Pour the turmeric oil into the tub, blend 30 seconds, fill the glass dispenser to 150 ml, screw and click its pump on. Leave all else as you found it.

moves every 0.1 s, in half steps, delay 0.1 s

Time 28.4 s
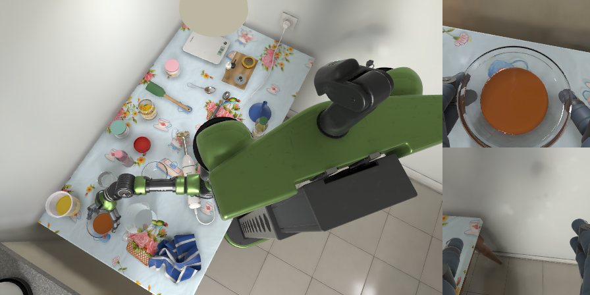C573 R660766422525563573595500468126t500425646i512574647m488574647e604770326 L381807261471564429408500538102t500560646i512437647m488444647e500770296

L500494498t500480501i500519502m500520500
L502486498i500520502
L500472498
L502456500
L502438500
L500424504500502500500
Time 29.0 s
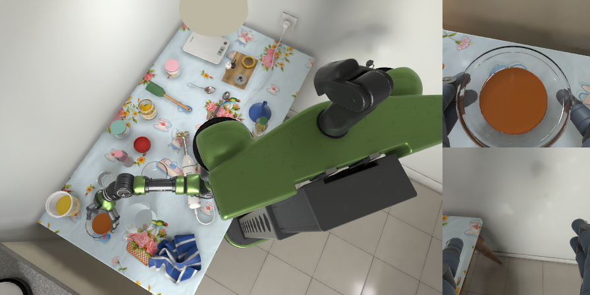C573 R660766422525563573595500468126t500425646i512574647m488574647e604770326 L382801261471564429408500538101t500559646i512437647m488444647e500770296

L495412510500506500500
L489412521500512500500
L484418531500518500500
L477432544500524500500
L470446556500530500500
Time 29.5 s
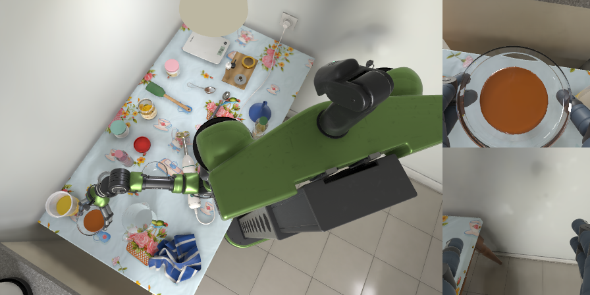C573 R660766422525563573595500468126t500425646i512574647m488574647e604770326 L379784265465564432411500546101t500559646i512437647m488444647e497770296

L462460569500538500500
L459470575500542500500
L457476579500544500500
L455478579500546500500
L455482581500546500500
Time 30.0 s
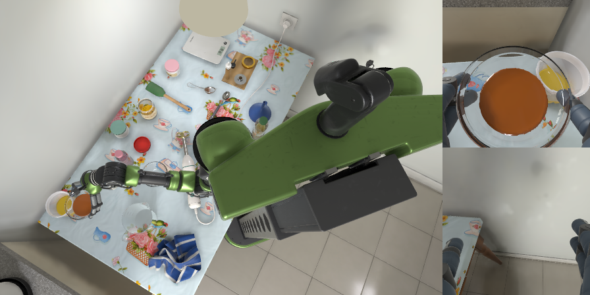C573 R660766422525563573595500468126t500425646i512574647m488574647e604770326 L370777282447564445428501570101t500559646i512437647m488444647e493769297

L455484581502546500500
L457486579502544502500
L459488573502542500500
L464490563500536500500
L471492552500530500500
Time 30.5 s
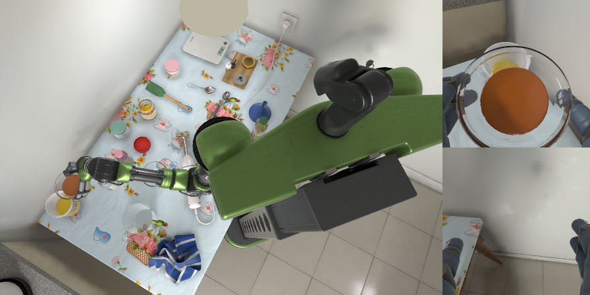C573 R660766422525563573595500468126t500425646i512574647m488574647e604770326 L359774300431564466456500590101t500559646i512437647m488444647e485768298

L479494540502524502500
L486496527502516500500
L493496514500510500500
hold
hold
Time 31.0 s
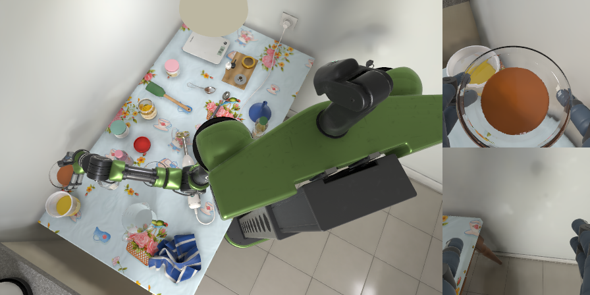C573 R660766422525563573595500468126t500425646i512574647m488574647e604770326 L354774308427564476470500595101t500559646i512437647m488444647e481767298

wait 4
L504496498
hold
hold
hold
L502496496504500500500
L499496492510500497500
L495496486518500493500
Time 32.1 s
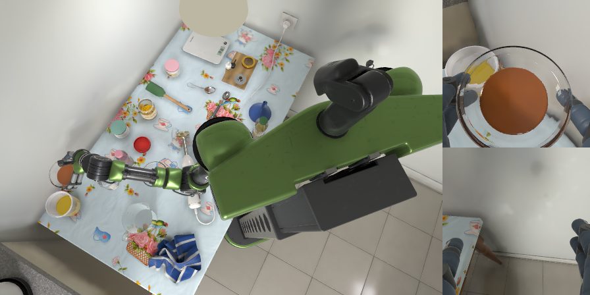C573 R660766422525563573595500468126t500425646i512574647m488574647e604770326 L354774307427565478470498595101t500559646i512437647m488444647e481767298

L493496480525500490500
L490496475533500486500
L490496471539500483500
L490496471541500483500
L490494473541500483500
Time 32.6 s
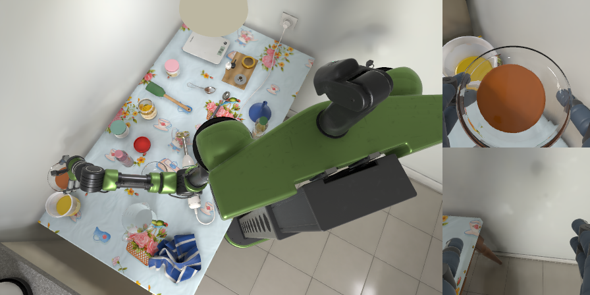C573 R660766422525563573595500468126t500425646i512574647m488574647e604770326 L352774303434575494469480593101t500559646i512437647m488444647e475765294

L492496474541500483500
L492496476541500483500
L495496478541500483500
L495496480539500483500
L497494482535500486500
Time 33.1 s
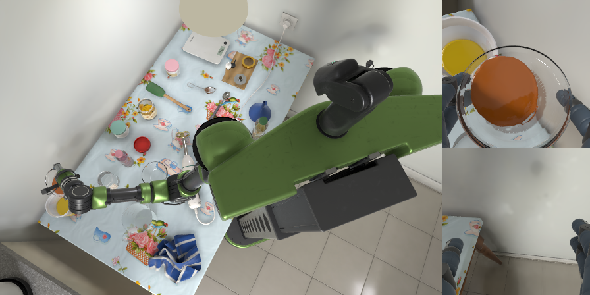C573 R660766422525563573595500468126t500425646i512574647m488574647e604770326 L350774298445581522464454581101t500559646i512437647m488444647e468762288

L497494484533500486500
L497492484531500488500
L497492486529500488500
L497492486527500488500
L497492486527500488500
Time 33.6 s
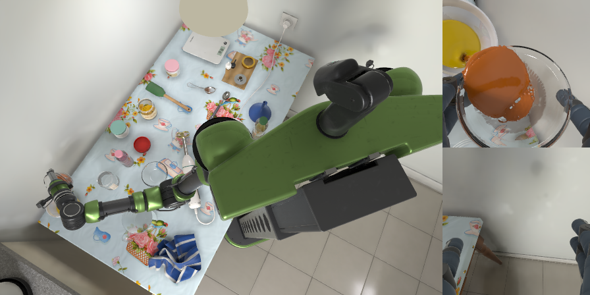C573 R660766422525563573595500468126t500425646i512574647m488574647e604770326 L349773296453579539459441570101t500559646i512437647m488444647e463759284

L497492486529500488500
L497492484529500488500
L497494484527500488500
L497492484527498490500
L497492484527498488500
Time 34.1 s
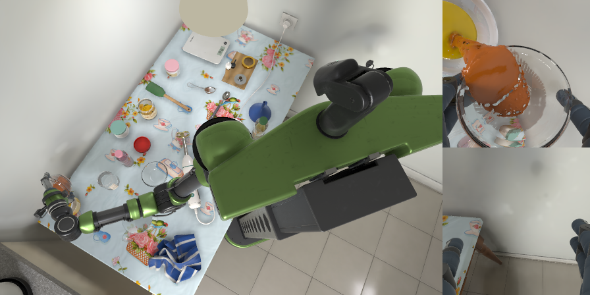C573 R660766422525563573595500468126t500425646i512574647m488574647e604770326 L348772293460572556453431555101t500559646i512437647m488444647e459756280

L497492484529500488500
L495492482527500488500
L497494484527500488500
L495494482527500490500
L497494482529500490500
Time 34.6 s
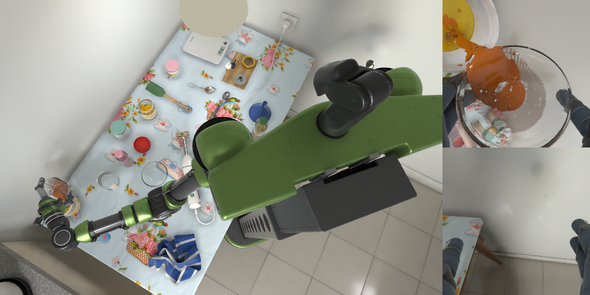C573 R660766422525563573595500468126t500425646i512574647m488574647e604770326 L347771290466562571446425539101t500559646i512437647m488444647e455752275

L495494480529500488500
L495496482527500488500
L495496480527500488500
L495496480527500488500
L495496480527500488500
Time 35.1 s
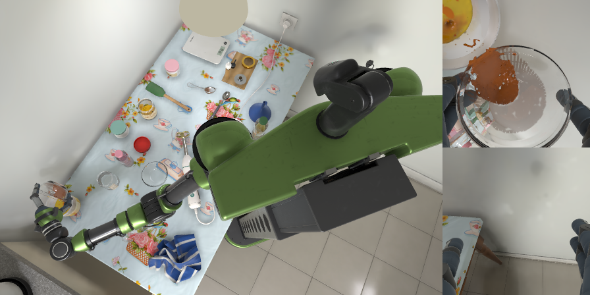C573 R660766422525563573595500468126t500425646i512574647m488574647e604770326 L345770286471547583440424523101t500559646i512437647m488444647e450747271

L495496480527500488500
L495496480527500490500
L495496482525498490500
L497496486519500491500
L499496490514500493500
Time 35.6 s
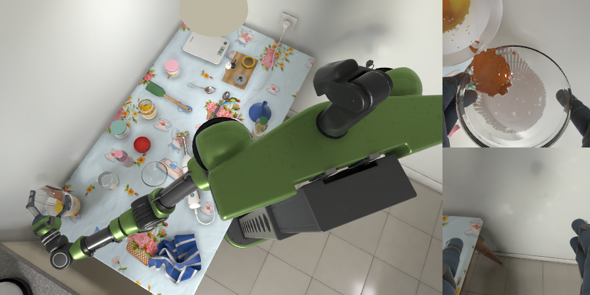C573 R660766422525563573595500468126t500425646i512574647m488574647e604770326 L343770282474530592433426505101t500559646i512437647m488444647e444741266

L500496494508500497500
L502498498504500498500
L502498500502500500500
L502496500
hold
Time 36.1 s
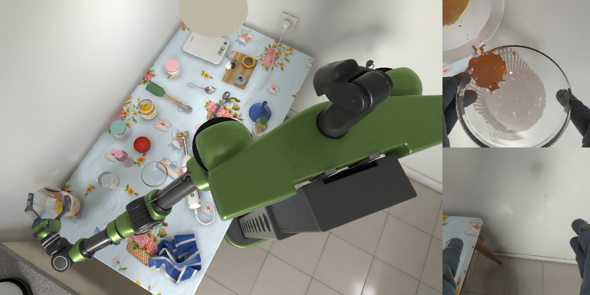C573 R660766422525563573595500468126t500425646i512574647m488574647e604770326 L343770282475527593431427503101t500559646i512437647m488444647e443739265

hold
hold
hold
hold
hold
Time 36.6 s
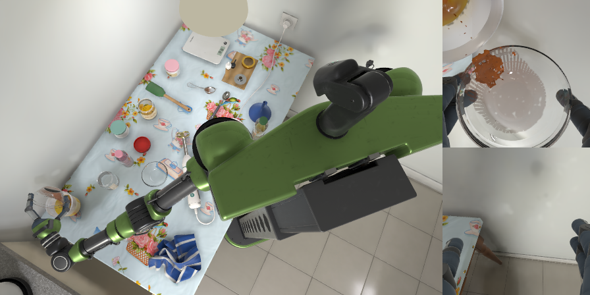C573 R660766422525563573595500468126t500425646i512574647m488574647e604770326 L343770281475527593432427503101t500559646i512437647m488444647e443739265

hold
hold
hold
hold
hold
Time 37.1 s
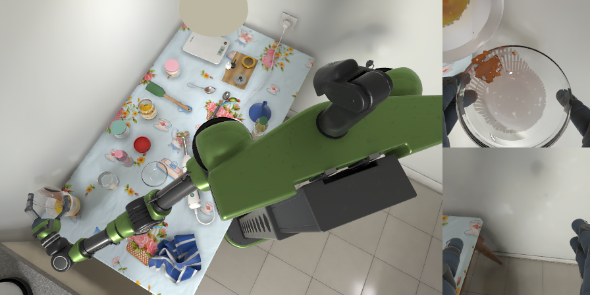C573 R660766422525563573595500468126t500425646i512574647m488574647e604770326 L343770281475527593432427503101t500559646i512437647m488444647e443739265

hold
hold
hold
L502496502
hold
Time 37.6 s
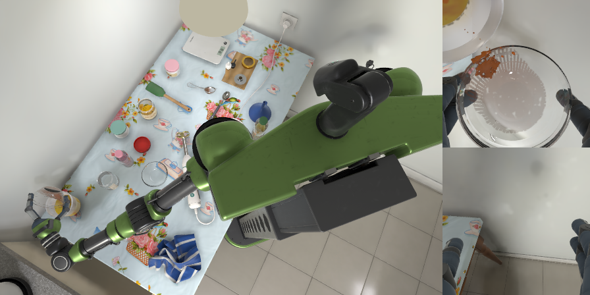C573 R660766422525563573595500468126t500425646i512574647m488574647e604770326 L343770281475527593432427503101t500559646i512437647m488444647e443739265

hold
hold
hold
hold
hold
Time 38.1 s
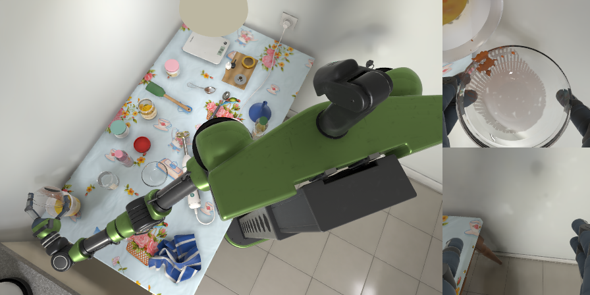C573 R660766422525563573595500468126t500425646i512574647m488574647e604770326 L343769282475527593432427503101t500559646i512437647m488444647e443739265

hold
hold
hold
hold
hold
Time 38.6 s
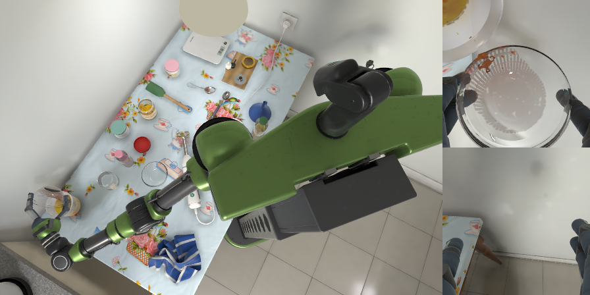C573 R660766422525563573595500468126t500425646i512574647m488574647e604770326 L343769282475527593432427503101t500559646i512437647m488444647e443739265

hold
hold
hold
hold
hold
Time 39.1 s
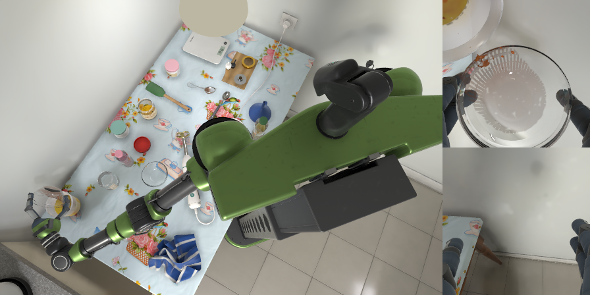C573 R660766422525563573595500468126t500425646i512574647m488574647e604770326 L343769282475527593432427503101t500559646i512437647m488444647e443739265

hold
hold
hold
hold
hold
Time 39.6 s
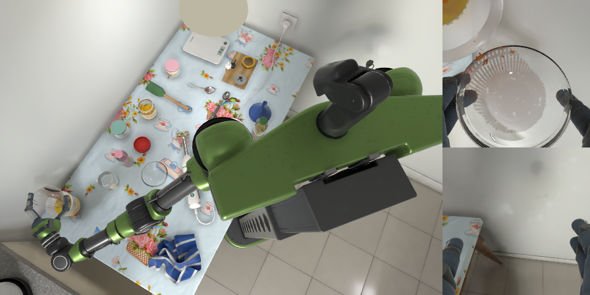C573 R660766422525563573595500468126t500425646i512574647m488574647e604770326 L343769282475527593432427503101t500559646i512437647m488444647e443739265

hold
hold
hold
hold
hold
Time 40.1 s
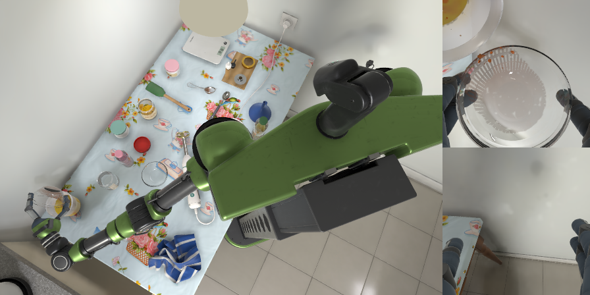C573 R660766422525563573595500468126t500425646i512574647m488574647e604770326 L343769282475527593432427503101t500559646i512437647m488444647e443739265

hold
L504498502496500502500
L504498506492500505500
L509498511484500507500
L511498517477500510500
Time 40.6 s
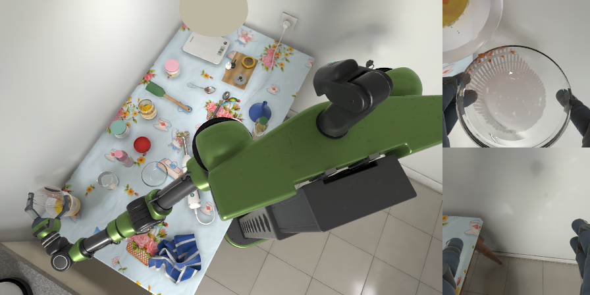C573 R660766422525563573595500468126t500425646i512574647m488574647e604770326 L343770282474530592433426505101t500559646i512437647m488444647e444741266

L513498521469500512500
L514498525463500516500
L514500525461500517500
L514500527459500517500
L514500525461500517500
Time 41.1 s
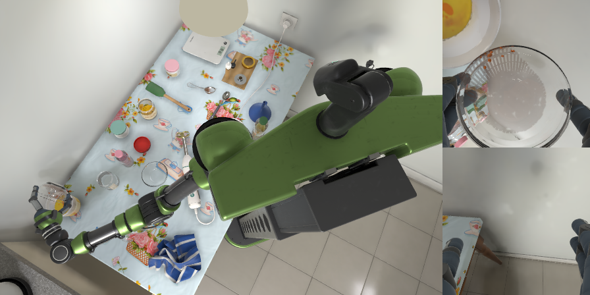C573 R660766422525563573595500468126t500425646i512574647m488574647e604770326 L346771287470550581441424525101t500559646i512437647m488444647e452750273

L514500525461500519500
L514500523461500519500
L514502523459500517500
L511502521459500517500
L511502521459500517500
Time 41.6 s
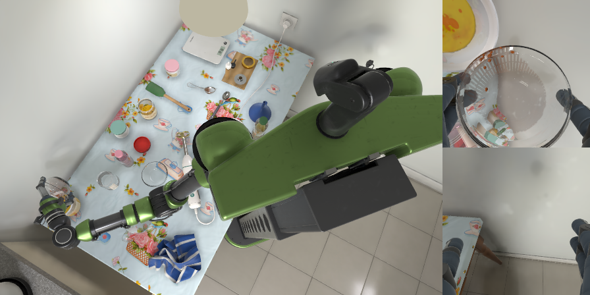C573 R660766422525563573595500468126t500425646i512574647m488574647e604770326 L348772292462569562450428549101t500559646i512437647m488444647e459756279

L511502519461500517500
L511502519461500517500
L511502517459502519500
L511502519459502519500
L509500517459500519500
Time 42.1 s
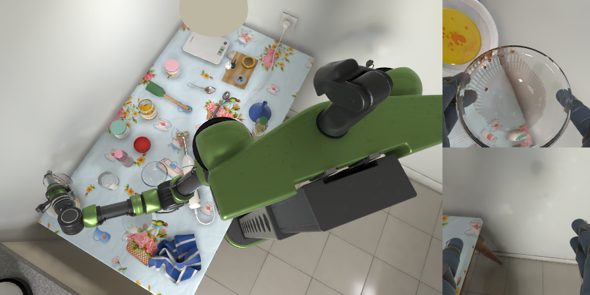C573 R660766422525563573595499468126t500425646i512574647m488574647e604770326 L350774297451580536460443572101t500559646i512437647m488444647e465760285

L509500519459500517500
L511498517459500517500
L511498519459500517500
L511498519459500519500
L511496521459500519500
